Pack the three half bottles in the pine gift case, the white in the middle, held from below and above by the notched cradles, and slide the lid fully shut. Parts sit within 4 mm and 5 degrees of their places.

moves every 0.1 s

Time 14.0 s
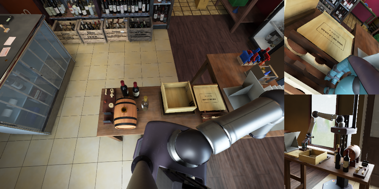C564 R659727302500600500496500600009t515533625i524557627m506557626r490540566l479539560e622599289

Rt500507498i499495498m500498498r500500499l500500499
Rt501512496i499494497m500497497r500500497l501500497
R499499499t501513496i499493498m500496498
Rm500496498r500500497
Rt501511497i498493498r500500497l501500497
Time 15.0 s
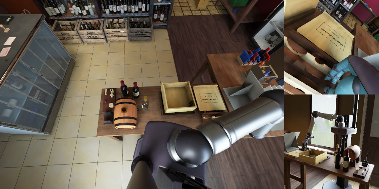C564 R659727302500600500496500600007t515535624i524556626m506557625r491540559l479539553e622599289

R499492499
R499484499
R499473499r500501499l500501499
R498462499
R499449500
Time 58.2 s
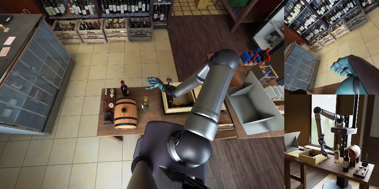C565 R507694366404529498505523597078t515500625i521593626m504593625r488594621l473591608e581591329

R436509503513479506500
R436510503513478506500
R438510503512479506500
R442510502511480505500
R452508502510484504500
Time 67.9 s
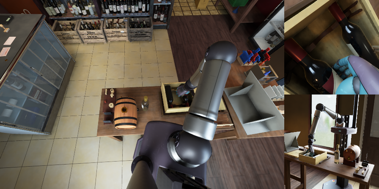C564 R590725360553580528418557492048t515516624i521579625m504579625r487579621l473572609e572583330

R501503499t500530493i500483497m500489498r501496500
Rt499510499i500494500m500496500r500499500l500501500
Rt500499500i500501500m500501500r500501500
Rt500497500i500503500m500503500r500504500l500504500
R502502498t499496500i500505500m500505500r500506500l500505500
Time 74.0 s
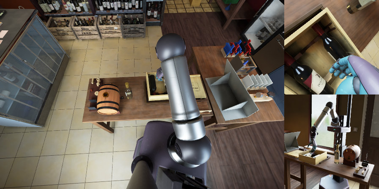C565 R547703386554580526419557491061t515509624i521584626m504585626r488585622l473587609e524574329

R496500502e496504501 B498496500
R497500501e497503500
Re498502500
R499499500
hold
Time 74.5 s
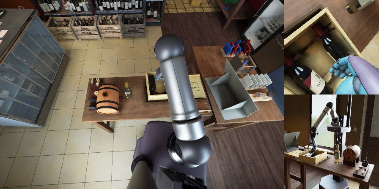C565 R546702387554580526419557491061t515509624i521584626m504585626r488585622l473587609e523575328

hold
hold
R498497497500503503500t500493500i500508500m500507500r500508500l500506499
R495496496500506506500t500491500i500510500m500509500r500510500l500508498
R491493494500511510500
R488492493500514513500l500503499
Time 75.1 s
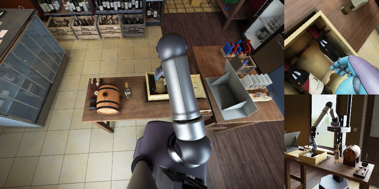C565 R544701386550584523415552497078t514501624i521593626m504593626r487594622l473594607e524573328

R486490491500517515500
R485489490499518517500l500501500
R484489490499519518500
R484490490498519518500
R483491490498519518500
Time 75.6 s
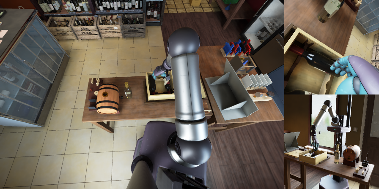C565 R537698382534593511407532519079t515500624i521594626m504593626r487594622l473595607e532568327

R483491489497519518500
R483491489497519518500
R483492488496519518500e526494498
R482492489496519518500
R482493488496519518500
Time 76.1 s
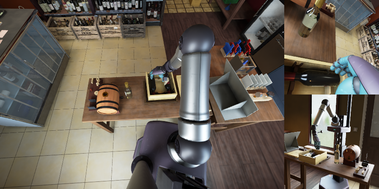C565 R529695378512599500410511542079t515500624i521594626m504593626r488594622l473595607e542565326

R482494488495519517500
R482495488495519517500
R481496488494519518500
R481497488494519518500
R482497487494519518500
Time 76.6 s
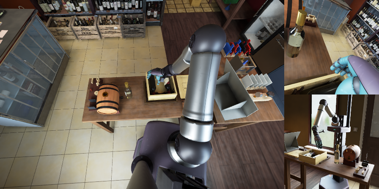C565 R520694374487599493423495564079t515500624i521594626m504593626r488594622l473595607e550565325

R481498487494518517500
R481499486494518517500
R481500487494518518500
R481500487494518518500
R481501486494518518500
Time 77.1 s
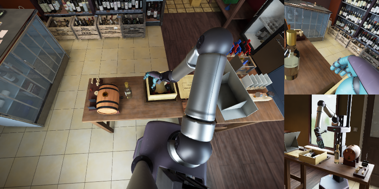C565 R511694369462592491444485581079t515500624i521594626m504593626r488594622l473595607e557568326

R481502486494518518500
R481503486494518518500
R482504486493518518500
R482504486494518518500
R482505486494518519500
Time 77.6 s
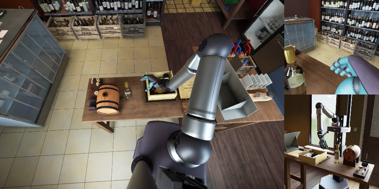C565 R503695364439579496469482593079t515500624i521594626m504593626r488594622l473595607e563575329

R481506486494518519500
R482507486494517519500
R481507486495517519500
R482508486495517519500
R482508486496517520500
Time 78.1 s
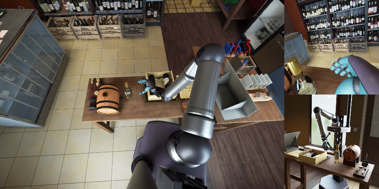C565 R494697360421561507497485599079t515500624i521594626m504593626r488594622l473595607e567588333

R482509486496516520500
R482510486496516521500
R482510486496515521500
R483511486497515521500
R484510487497515520500
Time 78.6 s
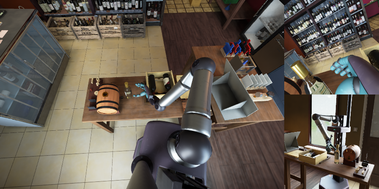C565 R487700355410538522521492598079t515500624i521594626m504593626r488594622l473595607e571610336

R484510488498514519500
R487508489498512516500
R490506491498509513500
R494503494499506508500
hold
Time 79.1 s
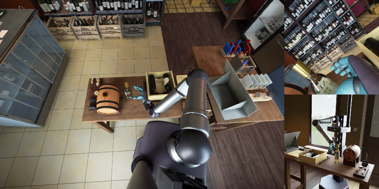C565 R482702353409522534535500594079t515500624i521594626m504593626r488594622l473595607e571628335

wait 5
R500500499
hold
hold
R500499499
hold
hold
R495507502
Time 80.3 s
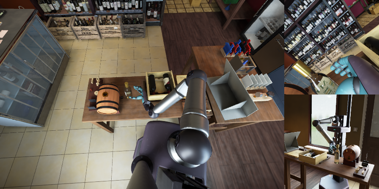C565 R482703353409521535535500594079t515500624i521594626m504593626r488594622l473595607e571629334

R490515505
R485522507500499501500
R484525509
R484525509
R484525510t500505500i500496500m500495500r500495500l500495502
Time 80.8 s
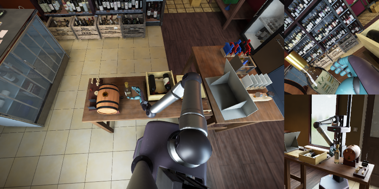C565 R476710356408520534535500594079t515500624i521594626m504593626r488594622l473595607e566636334

R485523509
R487520508t500505500r500495500
R491514505t500501500i500501500m500500499r500497500l500499500
Rt501508500i500497500m500498499
Rt500501500m500499500
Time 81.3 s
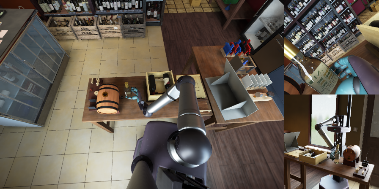C565 R472718359408520534534500594069t515505624i521591626m504589625r488588621l473588610e561642334

Rt500508500m500497500
Rt500498500m500500501
Rt500511500i500490500m500489500r500488500l499492499
R501499499t500511500i500489500m500488500
Ri500489500m500488500r500488500
Rt500505499i500499499m500499499r500499500
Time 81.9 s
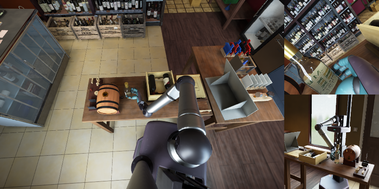C565 R472718359408521534535500594051t515513625i521579626m504579626r487579622l473578609e561642334

Rt501522496i500493499m500497499r500498500
Rt503537490i500486497m500494498r500496499
Rt504540488i500481497m500490498
Rt504540487i500478496m501486497l500498500
Rl500497500
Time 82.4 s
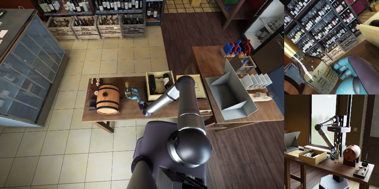C565 R472718359408521534535500594049t516516624i521580625m504580625r487580622l472577609e561642334

hold
Rm500486497
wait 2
R501489499
R501478499
R503467499499501499500
R507463500497503497500
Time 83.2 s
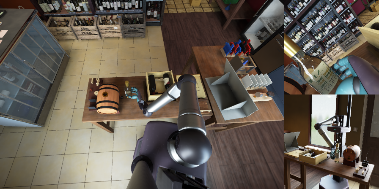C565 R472713359408521534535501594048t516517624i521580625m504580625r487580622l472576609e562638334

R515461501494506494500
R522461503490509491500
R527462503487512489500
R530464503485513487500t502539488i499478496r501494499
R531467503484513487500
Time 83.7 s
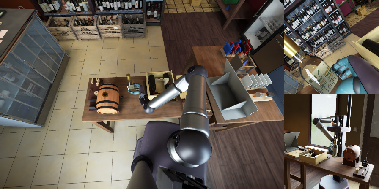C565 R480700361416536541547508588049t516517624i521580625m504580625r487580622l472576609e570621336

R531469503483513486500
R532472503483513486500
R532474503483513486500
R532477504484513486500
R531479505484513487500
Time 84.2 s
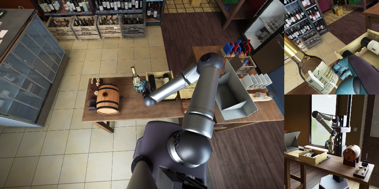C565 R493690363433561543564517575049t515516624i520580625m503580625r487580622l472576609e574598334

R531482505484513487500
R531485505483514487500
R531487505483514486500
R531490505483514486500
R531492506483513486500
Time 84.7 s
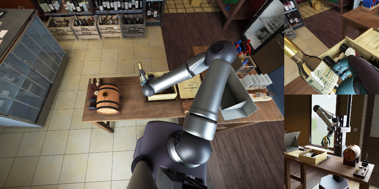C565 R506686365454581538580518558049t515516624i520580625m503580625r487580622l472576609e572581329

R531495506483513487500
R531498506483513487500
R531501506483514487500
R531503506483514486500
R531506507483513486500
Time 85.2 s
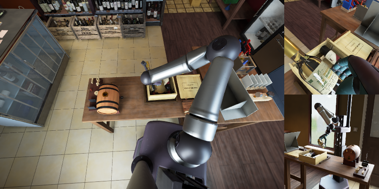C565 R519686368476594523591514538049t516516624i520580625m503580625r487580621l472576609e569575327

R531509506483513487500t501539487m501486497
R531512506483513487500
R531514506483513487500
R531517507483513487500
R530519507484513487500
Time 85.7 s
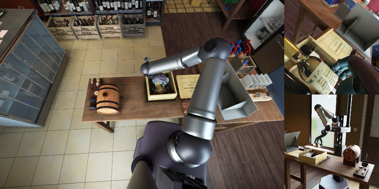C565 R531692370496600503598504519049t515516624i521580625m504580625r487580621l472576609e566581331

R528520507485512488500
R521520505489509491500
R514519503493506494500
R508513501
R504507500
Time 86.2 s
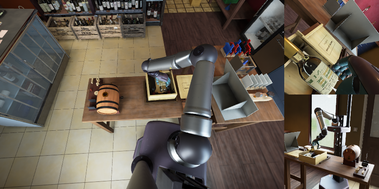C565 R539700371507599487600494508049t515516624i521580625m504580625r488580621l472576609e562591335

hold
hold
hold
R500503499
R500508498501500500500
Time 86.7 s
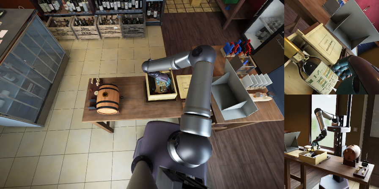C565 R540702372507599487600494507049t515516624i521580625m504580625r488580621l472576609e562592336

R501517498
R501523497
R501528497
R501529496
R501528497
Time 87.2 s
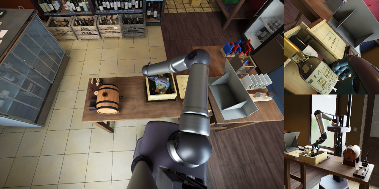C565 R540712371507599488600493507049t515516624i521580625m504580625r488580621l472576609e560599337

R501526498499500500500
R501524499498500500500
R500522501496500500500
R500520501496500500500
R500517501496500499500
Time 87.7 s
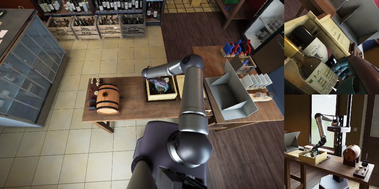C565 R540722371508598483600494507049t515516624i521580625m504580625r488580621l472576609e557608339

R501512500497500499500
R501508500
R500503500499500500500
R500502499
hold
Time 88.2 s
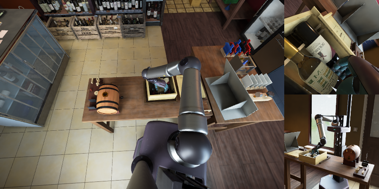C565 R540725372508598481599494508049t514516624i521580625m504580625r487580621l472576609e556611339

hold
R499501498t500528493i500484498m501490498r501496500
Rt500508499i500495500m500497500r500499500
Rt500499500i500501500m500501500r500501500l500501500
Rt500496500i500503500m500503500r500503500l500504500
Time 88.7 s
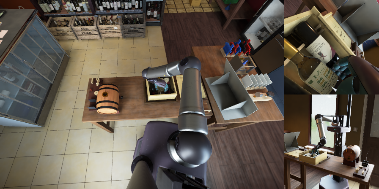C565 R540724372508598481600494507051t514515625i521581626m504582626r488582622l472576609e556611339

Rt500494500i500505500m500505500r500505500l500507500
Rt501492499i500506499r500505500l500508500
Rm500501499r500501500l500505500
Ri501507499m500497499r500497500
Rt502491499
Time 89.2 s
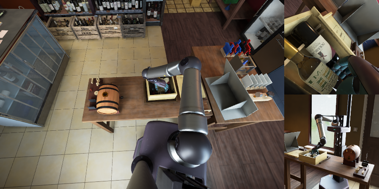C565 R540724372507598481600494507052t514516624i521581625m504584625r488584622l472584609e556611339

Ri501508499m500497500
Rt502490499i501509499
Rt502489499i501510499
Rt502488499i501510499
Rt502488500i501511499
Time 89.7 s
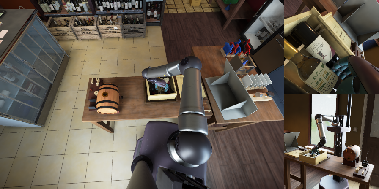C565 R540724372507598481600494507052t514515624i521582625m504583625r488583622l472584609e556611339

R499500498t502487500i501512499
R499493498t503487500
R499483498i501512499
R499472499t503488499i501511499e506482498
R500461499e508475497
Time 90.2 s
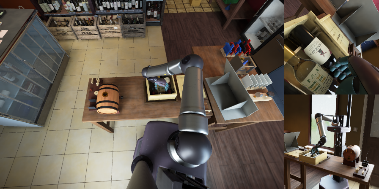C565 R540719372508598481599493508066t517507624i522592624m504582625r488583622l472584609e557608339

R500455499i500506500
R501455498t499504500i499492501
R501461498t498509501i499487501
R501469498t498509501
R501480499i500494500
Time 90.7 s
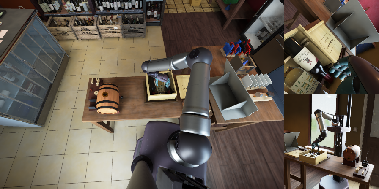C565 R540704372508598481599493508058t515510624i521583625m504582625r488583622l472584609e561597337

hold
hold
Rt500501500
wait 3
Rt500497500i500504501m500502500r500498500
Rt500490501i501510501m501508501r500483494l501491500
Rt500482500i502518500m502517501r501465477l504472493
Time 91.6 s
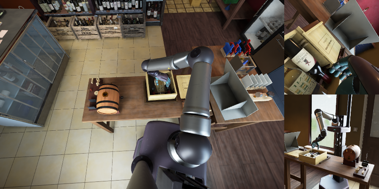C565 R540702372508598481599493508062t515508625i521586626m504584625r488578621l472583609e561595336

Rt500480498i502517499m502521500r502460454l507455470
Rt500485498m502517499r503475452l505465455
Ri501506498m501509499l503483460
Rl500498481
Rr500501497l501500495
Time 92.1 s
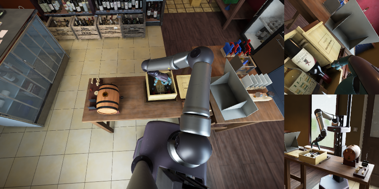C565 R540702372508598481599493508096t515488623i523604624m506606625r490540567l479538563e561595336

R502499498t500507501i500492501m500493500r500500499l500501496
R507497496500496499500t500516501i500484501m500488500
R515495494501492497500t500516501i500484501m500488500
R525492490502486494500t500513500i500488500m500488500
R533491486503482492500t500513500i500487500m500488500
